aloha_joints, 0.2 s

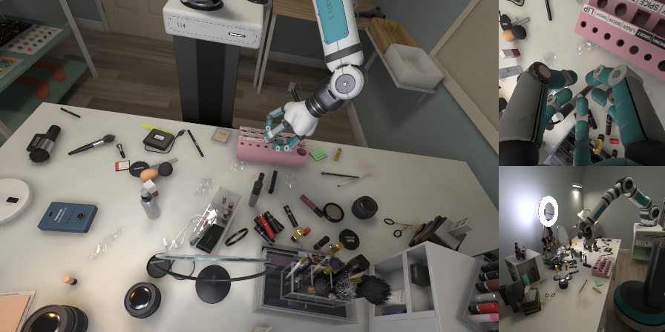R joints -42 47 88 -21 67 -4, 501 282 176, -3 -47 -88, 53 74 -42, 28, tips 0 -23 145, 20 -7 145, 12 17 145, -12 17 145, -20 -7 145. Torso joints 720. Base. Camera 973 160 661, -60 9 -80, -4 99 14
[-0.726, 0.825, 1.531, -0.366, 1.174, -0.068, 0.17, 0.000, -0.023, 0.145, 0.020, -0.007, 0.145, 0.012, 0.017, 0.145, -0.012, 0.017, 0.145, -0.020, -0.007, 0.145, 0.720, 0.000, 0.000, 0.000]

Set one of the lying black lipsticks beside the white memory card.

[-0.635, 0.825, 1.489, -0.278, 1.123, -0.030, 0.07, 0.000, -0.014, 0.141, 0.008, -0.003, 0.139, 0.005, 0.007, 0.139, -0.005, 0.007, 0.139, -0.008, -0.003, 0.139, 0.720, 0.000, 0.000, 0.000]
